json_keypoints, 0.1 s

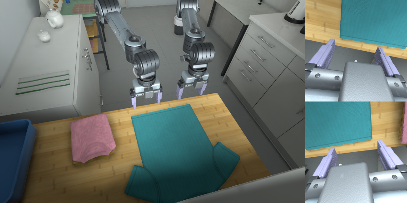R 642 -95 1061, 0 0 -100, 5 -100 0, 94. L 634 105 1061, 0 0 -100, 5 -100 0, 94. Base. Camera 1071 -186 1600, -61 17 -77, 23 97 3
{"right": {"points": [642.6, -94.5, 1180.7, 639.6, -37.8, 1060.6, 644.8, -151.7, 1060.9]}, "left": {"points": [633.6, 104.6, 1180.7, 636.2, 47.6, 1060.7, 630.8, 161.4, 1060.6]}, "base": [0.0, 0.0, 0.000]}

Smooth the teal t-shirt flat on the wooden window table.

{"right": {"points": [642.7, -94.5, 1159.5, 639.6, -37.8, 1039.4, 644.8, -151.7, 1039.6]}, "left": {"points": [633.5, 104.6, 1159.7, 636.1, 47.6, 1039.7, 630.8, 161.5, 1039.7]}, "base": [-0.2, -0.2, 0.000]}
